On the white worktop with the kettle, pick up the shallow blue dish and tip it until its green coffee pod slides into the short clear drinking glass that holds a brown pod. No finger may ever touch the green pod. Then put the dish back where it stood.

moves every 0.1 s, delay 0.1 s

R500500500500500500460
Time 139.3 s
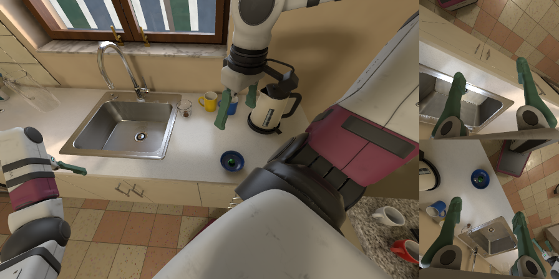C554 R516568316500600500425500434100e574502306 L375625291500600500425500434100e415589249

R501506504501503500460
R503515510503507500460
R506524516504511499500
R509530521506515499500
R513536523510520499460
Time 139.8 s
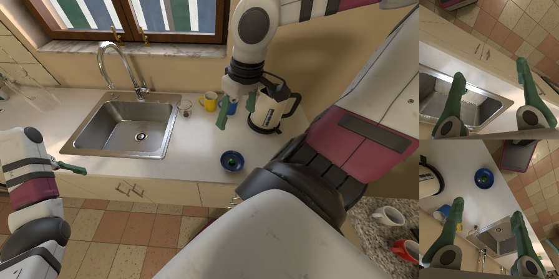C554 R518576322501600504417503444089e574504310 L375625292500600500425500434100e415589249

R517540523513523499460
R520542521514525500460
R522544519515527503460
R520546512512526508460
R517548504508524513500e512529512
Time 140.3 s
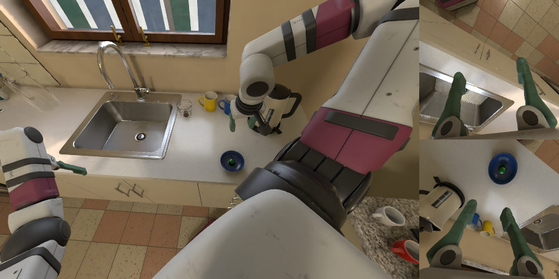C554 R528600333506596526401509489045e573511317 L375625292500600500425500434100e416589249

R512546496504521517500e492507510
R507540487499517518500e491503508
R503537480494515518500e515526503
R502538478493515520500e535542494
R505539476493515521500e545549482
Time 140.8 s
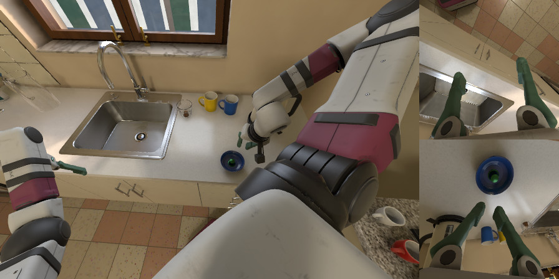C554 R533623328484595526406477525018e577522321 L375625291500600500425500434100e416588249

R508534478494514519500e544547472
R509528482496512515500e537540467
R507521485498509511500e528531468 L500500499
R504514489499507507500
R502507494
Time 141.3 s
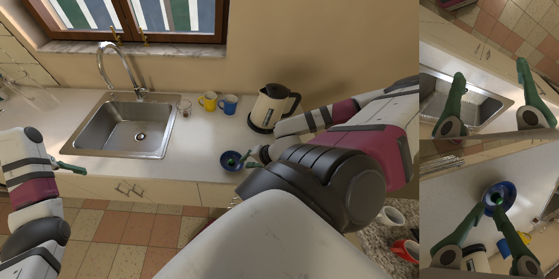C554 R536640318461589525425454547018e598546307 L375625291500600500425500434100e415589249

R500502499500501500500
L500500501
hold
R501501500
R499507502
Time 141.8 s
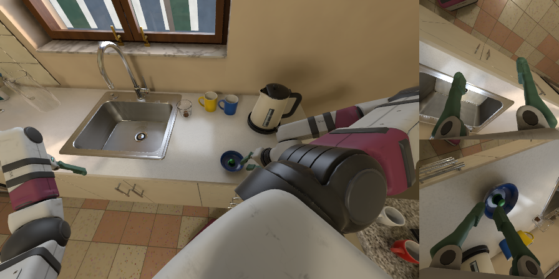C554 R537641317461588526426453548018e601549303 L375625291500600500425500434100e415589249

R497513504
R496516504
R496517503
R496516502
R496514502
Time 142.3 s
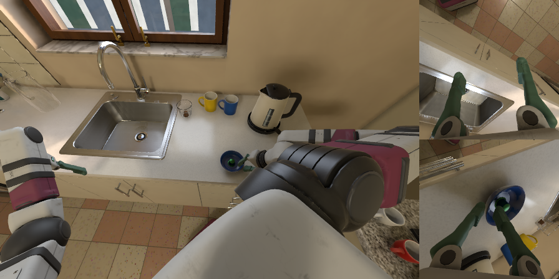C554 R535648319461588526426453548018e604565292 L375625292500600500425500434100e415589249

R497510501500500500500
R498506501499500500482
R499504501
hold
hold
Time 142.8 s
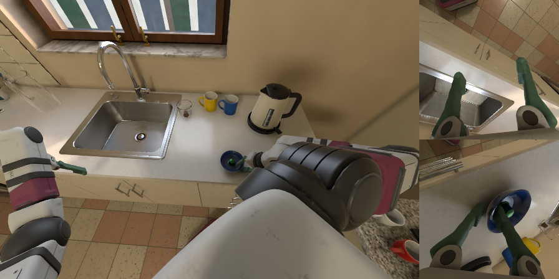C554 R534653319461588525426453549018e603575286 L375625291500600500425500434100e415589249

hold
hold
hold
hold
R498493502
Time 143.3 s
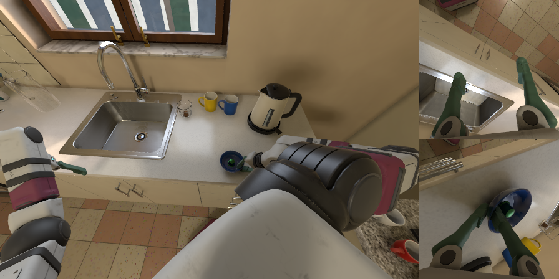C554 R534653319461588525426453549005e603575286 L375625291500600500425500434100e415589249

R496486504500501500500
R492481508499504502500
R487479511497507504500
R483480514495511505500
R480481516494513506500
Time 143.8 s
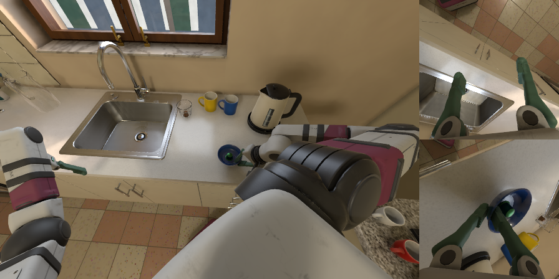C554 R529644324460588525432453556005e602567295 L375625291500600500425500434100e415589249

R478481518494514506500
R477482519493514507500
R475483520493515507500
R474484521494515507500
R473484521494515507500
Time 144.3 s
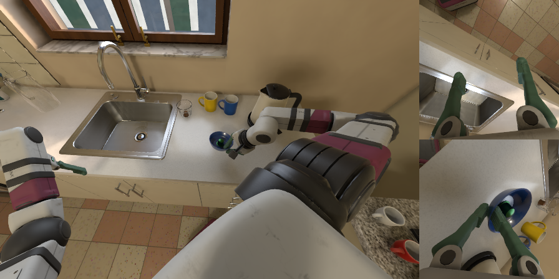C554 R517634334457587525456456579005e596569306 L375625291500600500425500434100e415589249

R473485522493515507500
R473486523493515507500
R472486524494515507500
R471486524494515507500
R471487524493515507500
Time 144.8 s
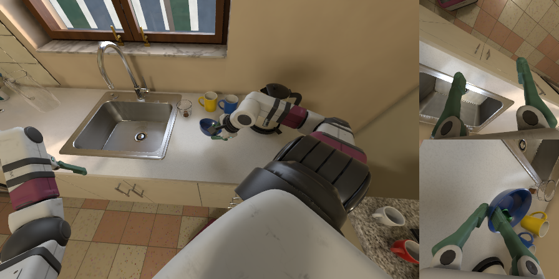C554 R501627347454585525486465593005e585581314 L375625291500600500425500434100e415589249

R471487525493514506500
R471488525494514506500
R471489525494515507500
R471489525494515507500
R472489525494515507500 L500500499
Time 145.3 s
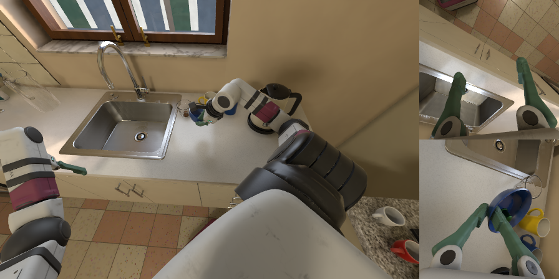C554 R485620361451583527517479596005e566592322 L375625291500600500425500434100e416589249

R472490525494515506500
R472491524494515506500
R473492524494515507500
R474492525494515507500
R474493525494515507500
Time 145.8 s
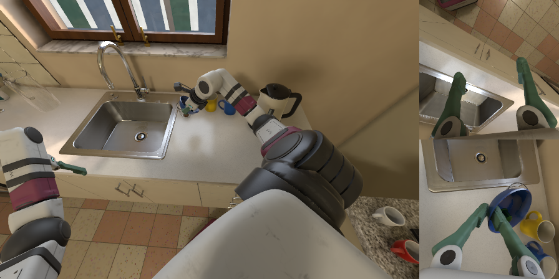C554 R469616374449581529545496589005e547593329 L375625291500600500425500434100e416589249

R475494524494515507500
R476494523494516506500
R477494523494516506500
R478495522494515507500
R480496522494515507500
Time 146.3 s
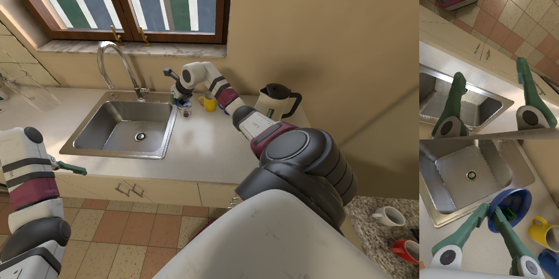C554 R455613387449579533568514572005e529588333 L375625291500600500425500434100e416589249

R481497522494515506500
R483497521494515506500
R484498520494515507500
R487498518495514506500
R489499515495513505500
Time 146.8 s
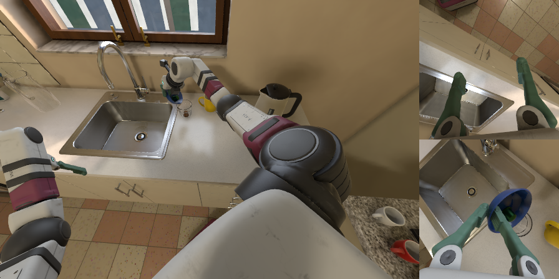C554 R444612398449578536582532548005e515579336 L375625291500600500425500434100e416589249

R492499512496511504500
R495499510497508504500
R498499506499504502500
hold
hold
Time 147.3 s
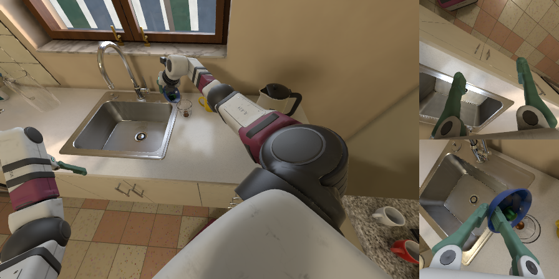C554 R441612403450578538586539533005e508571337 L375625291500600500425500434100e416589249

hold
hold
hold
R504497499502501506500
R508496498503501513500
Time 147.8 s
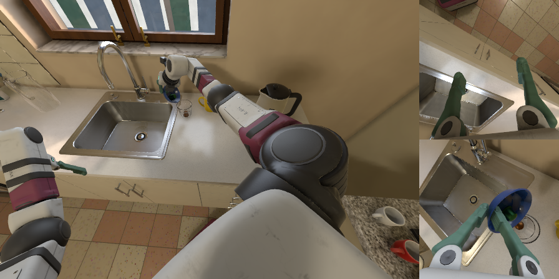C554 R441611403447575540585542533005e511574337 L375625291500600500425500434100e416589249

R511496498504499516500
R513495497504499517500
R513496496504500518500
R512498496504500518500
R512498496504499517500
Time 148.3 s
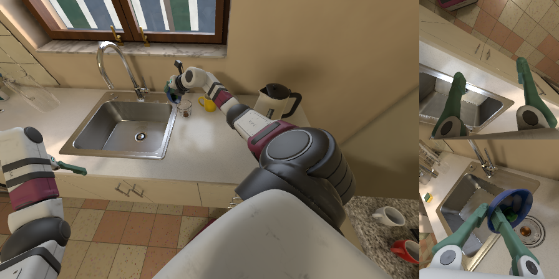C554 R447610402428554543569562537005e523587334 L375625291500600500425500434100e415589249

R512498497504500517500
R512498497504500518500
R512498497504500518500
R511498497504500516500
R509499497504500515500
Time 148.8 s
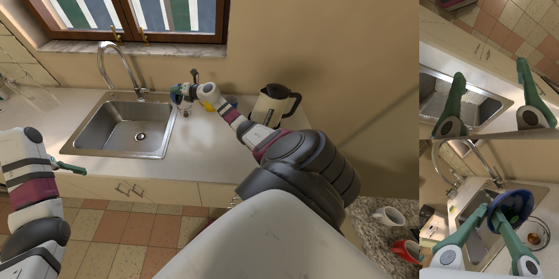C554 R454609400415525546546578542005e533598326 L375625291500600500425500434100e415589249

R508499498503501514500
R508499498503501513500
R508499498503500512500
R509500498503500512500
R509500497503500513500
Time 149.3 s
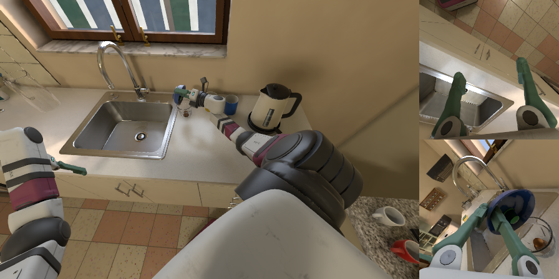C554 R459609399411499546523585547005e532605319 L375625291500600500425500434100e415589249

R509501497503500513500
R508502498503500512500
R508503498503501512500
R508503498503501512500
R507502498503500510500
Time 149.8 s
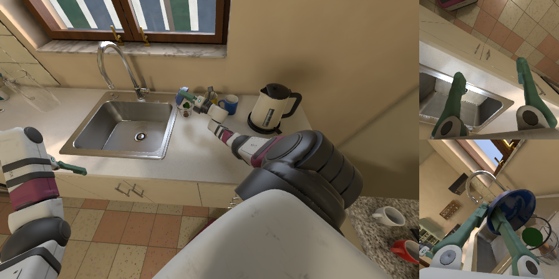C554 R464611398414478546505586551005e529607317 L375625291500600500425500434100e415589249

R504501498
R501499499500500502500
hold
hold
hold
hold
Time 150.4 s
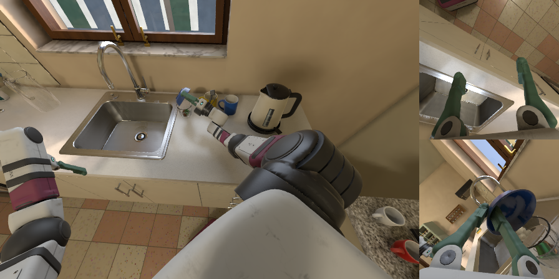C554 R465611398416471546499585552005e526606318 L375625291500600500425500434100e415589249

R502499492504497497500
R504497484508494493500
R506497479510493491500
R507497476512492490500
R507497474512491490500
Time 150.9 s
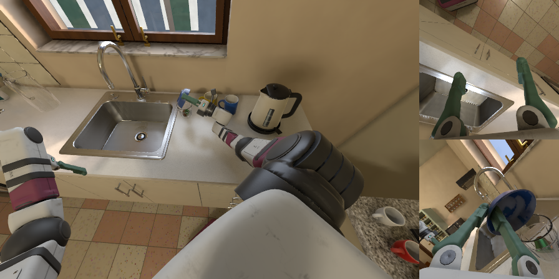C554 R467610391410476536503579562005e532608316 L375625291500600500425500434100e415589249

R507498473512490490500
R508500473513490490500
R510500473513490491500
R511501472513491491500
R512502472513491490500
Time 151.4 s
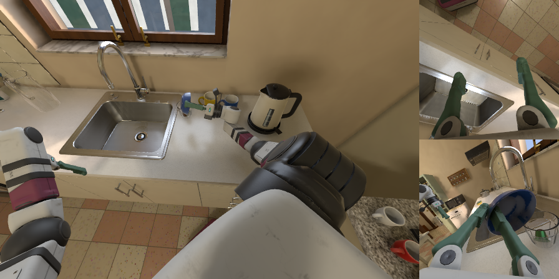C554 R472610376402488515504561579005e546609313 L375625291500600500425500434100e415589249

R513503473513491490500
R513503473512491491500
R513504474512491491500
R514505475513491491500
R515506475513491490500
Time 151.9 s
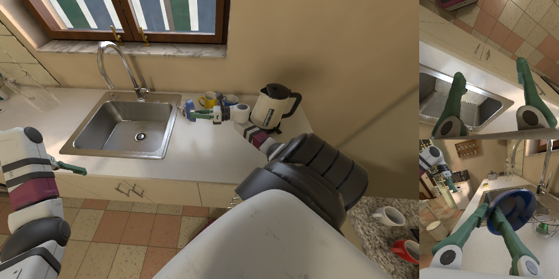C554 R479612362400506498500540592005e559607310 L375625291500600500425500434100e415589249

R516507475513491490500
R516507476513491491500
R516508477513491491500
R517509478513491490500
R518509479513492490500
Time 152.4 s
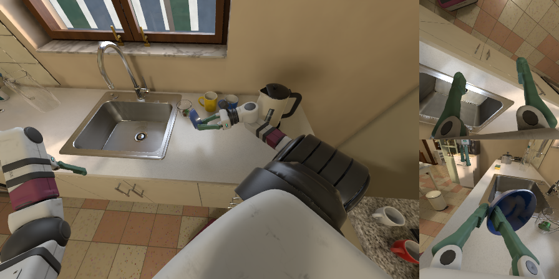C554 R488617349405526486490517598005e571603307 L375625291500600500425500434100e415589249

R518510479513492491500
R518510480513492491500
R519510482513492490500
R519511483513492490500
R519511483513492490500
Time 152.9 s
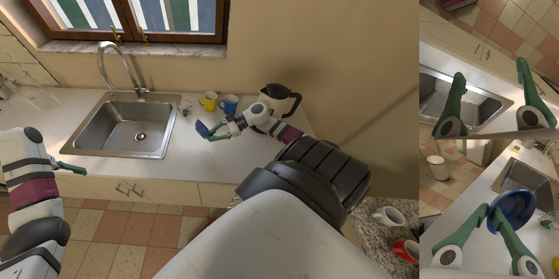C554 R498623338414548481476495597005e583595304 L375625291500600500425500434100e415589249

R519511484513493490500
R519512485513493490500
R519512486512492490500
R519512487512493489500
R519512488513493489500
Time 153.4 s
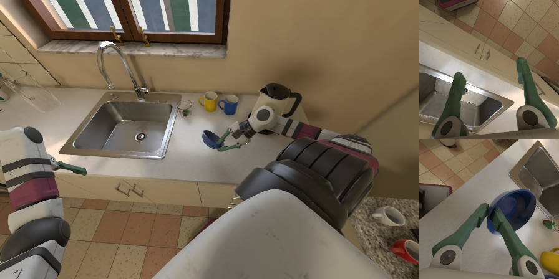C554 R509630330428568485460478589005e593584301 L375625291500600500425500434100e415589249

R519512489513493490500
R519513490513493490500
R519513491513493489500
R519512492512493489500
R518513492512493489500
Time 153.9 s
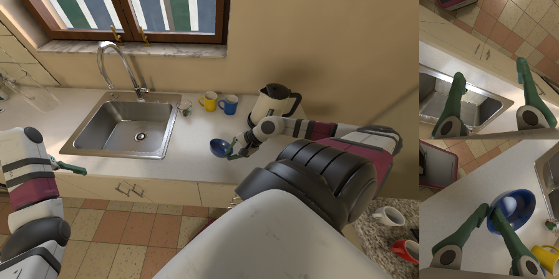C554 R519637324445584496443467575005e599573299 L375625291500600500425500434100e415589249

R518513493512493489500
R518513494512494489500
R517513494512494489500
R515513495511494490500
R513513496510495491500
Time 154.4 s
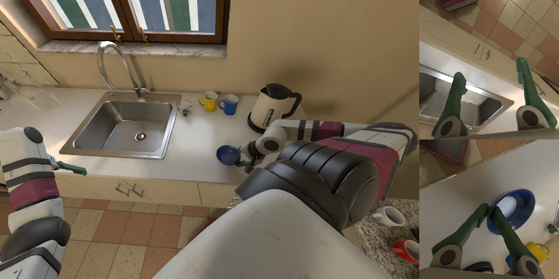C554 R529645321463592511428464559005e601569298 L375625291500600500425500434100e415589249

R512514497507496494500
R510515497505497496500
R506514498
R503510498501500499500
R501505499
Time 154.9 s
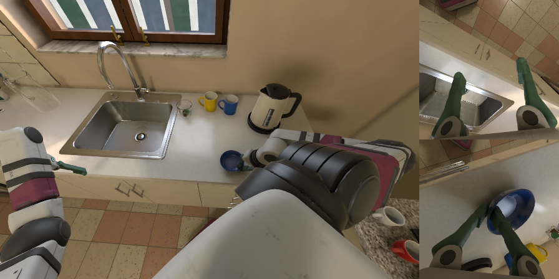C554 R534653319470594519422465551005e601576290 L375625291500600500425500434100e415589249

hold
hold
R500500500500500500500
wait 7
R500500500500500500512
hold
hold
hold
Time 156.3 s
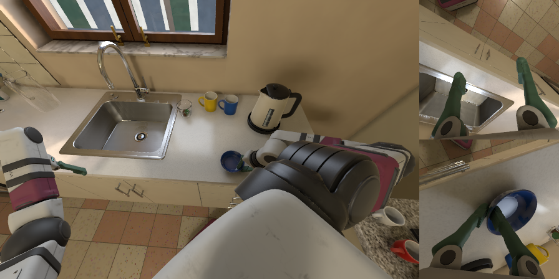C554 R534653319470594519422465551005e601577289 L375625291500600500425500434100e415589249

hold
hold
hold
R502496501
R504490502501501499540
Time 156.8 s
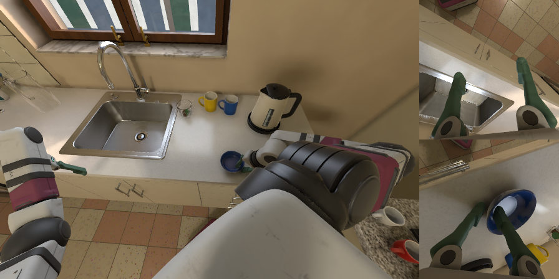C554 R534652319470594519422465551018e602576290 L375625291500600500425500434100e415589249

R505483503501501498540
R505476504501501498540
R503470504500502496540
R502466504499503493540
R502466505499504492540
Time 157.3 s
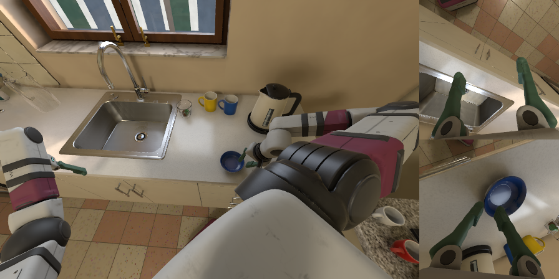C554 R536640321476595521421469553027e600558303 L375625291500600500425500434100e415589249

R503470507501505491540
R503476507502505491540
R504482507503504493500
R504489505502503496500
R502495502501501498500
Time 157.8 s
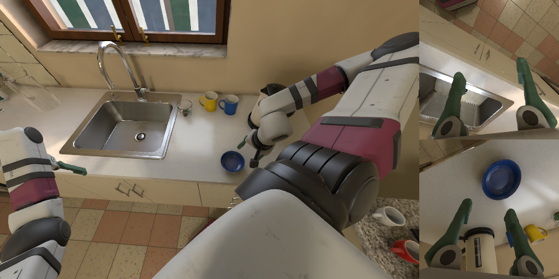C554 R539627325492597524422479559071e587534318 L375625291500600500425500434100e416589249

hold
hold
hold
hold
hold
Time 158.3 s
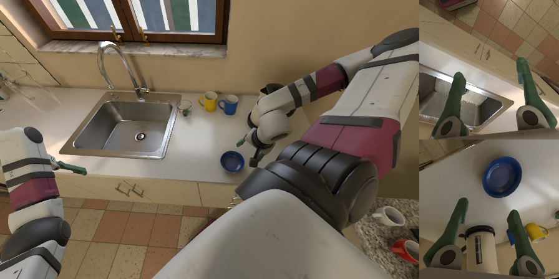C554 R539626325493597525422480559080e586533319 L375625291500600500425500434100e415589249

hold
hold
hold
hold
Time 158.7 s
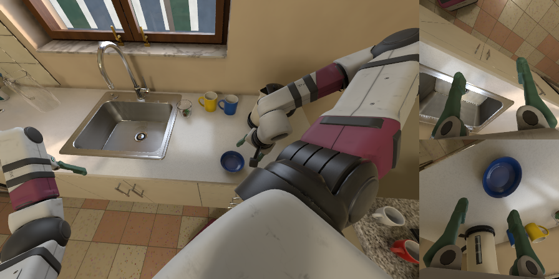C554 R539626325493597525422480559080e586533319 L375625291500600500425500434100e415589249

R500500500
done
